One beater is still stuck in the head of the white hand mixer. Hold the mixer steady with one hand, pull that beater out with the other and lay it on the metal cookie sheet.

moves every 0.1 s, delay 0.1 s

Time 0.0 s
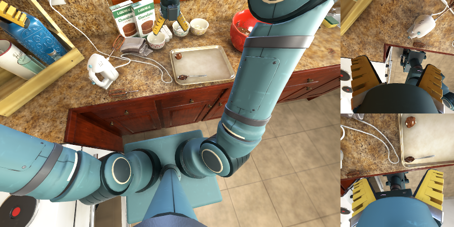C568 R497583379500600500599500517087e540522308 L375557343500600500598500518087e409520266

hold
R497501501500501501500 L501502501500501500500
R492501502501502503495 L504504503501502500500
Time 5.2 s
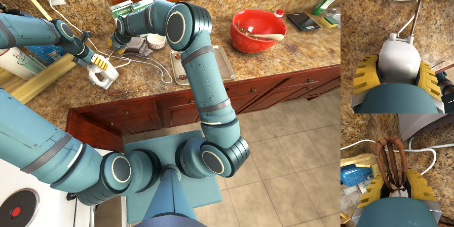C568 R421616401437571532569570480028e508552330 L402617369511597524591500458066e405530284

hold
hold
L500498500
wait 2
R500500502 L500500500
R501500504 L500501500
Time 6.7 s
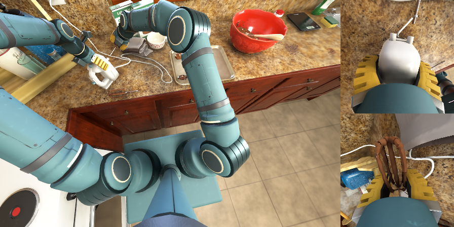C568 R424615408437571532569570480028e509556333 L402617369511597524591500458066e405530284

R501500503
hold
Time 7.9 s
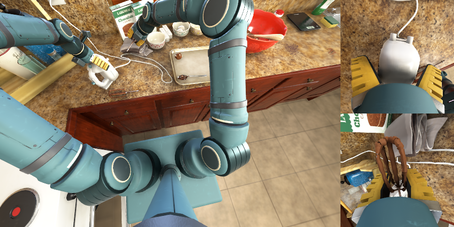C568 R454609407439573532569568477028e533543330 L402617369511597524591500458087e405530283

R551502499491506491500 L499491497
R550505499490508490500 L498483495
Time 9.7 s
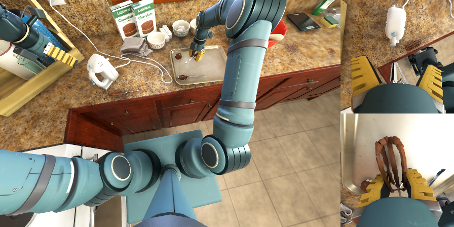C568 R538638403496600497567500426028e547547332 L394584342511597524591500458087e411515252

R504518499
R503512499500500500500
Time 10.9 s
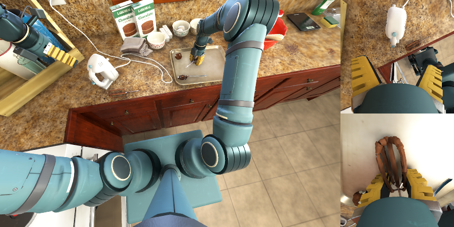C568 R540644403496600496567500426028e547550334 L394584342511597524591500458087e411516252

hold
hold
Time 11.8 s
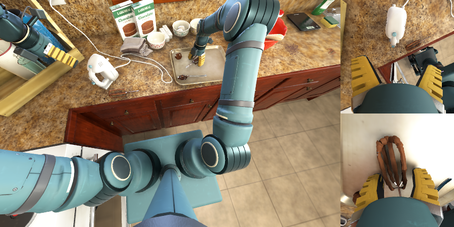C568 R540643403496600496567500426059e547549333 L394585342511597524591500458087e411516252

R500490500
R500481499
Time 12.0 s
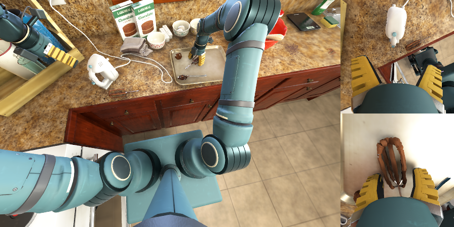C568 R540642403496600496567500426059e547548333 L394585342511597524591500458087e411516252

R500473498
R501465495
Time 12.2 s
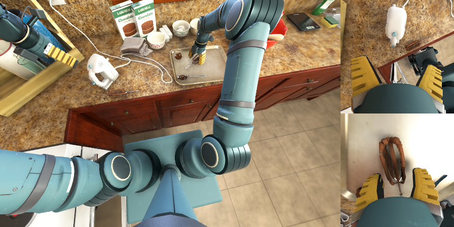C568 R540637403496600496567500426059e547545330 L394585342511597524591500458087e411516252

R502462492
R502461489
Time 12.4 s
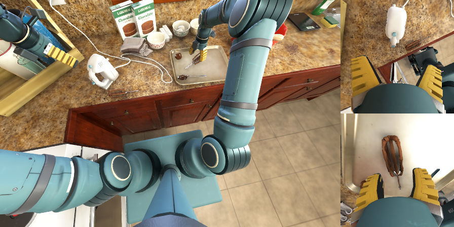C568 R540629401496600497567500426059e548540327 L394585342511597524591500458087e411516252

R502463487
R503468486
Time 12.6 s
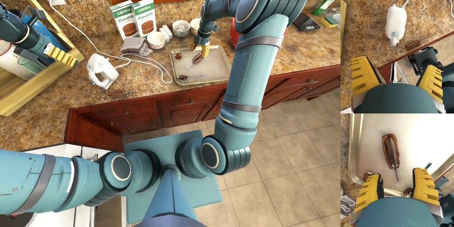C568 R540621399496600497567500426059e549536323 L394585342511597524591500458087e411516252

R503472486
R503481489
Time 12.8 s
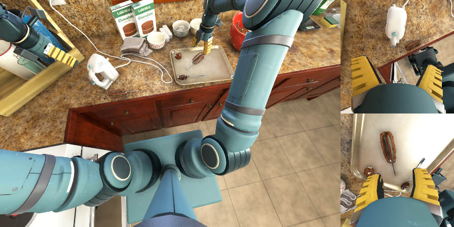C568 R541614396496600497567500426059e550532318 L394585342511597524591500458087e411516252

R501489494
R500495498
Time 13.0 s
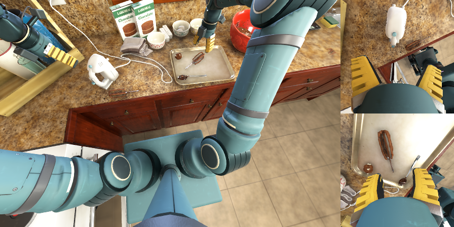C568 R541610393496600497567500426059e550530317 L394585342511597524591500458087e411516252

hold
R500500500
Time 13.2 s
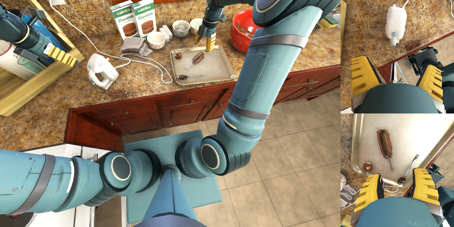C568 R541609393496600496567500426059e550530316 L394585342511597524591500458087e411516252

hold
hold
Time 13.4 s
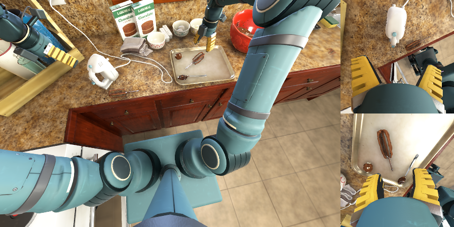C568 R541609393496600496567500426059e550530316 L394585342511597524591500458087e411516252

hold
hold
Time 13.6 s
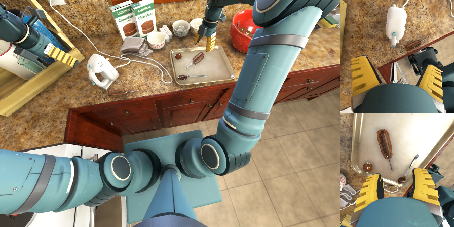C568 R541609393496600496567500426059e550530316 L394585342511597524591500458087e411516252

hold
hold
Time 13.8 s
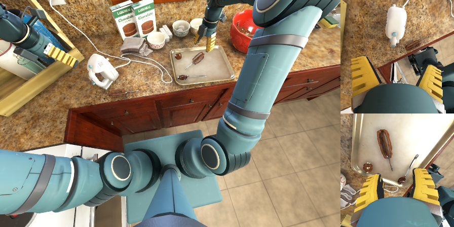C568 R541609393496600496567500426059e550530316 L394585342511597524591500458087e411516252

hold
hold
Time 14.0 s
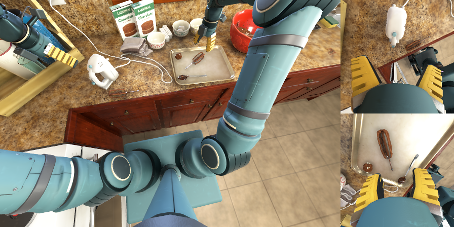C568 R541609393496600496567500426059e550530316 L394585342511597524591500458087e411516252

done
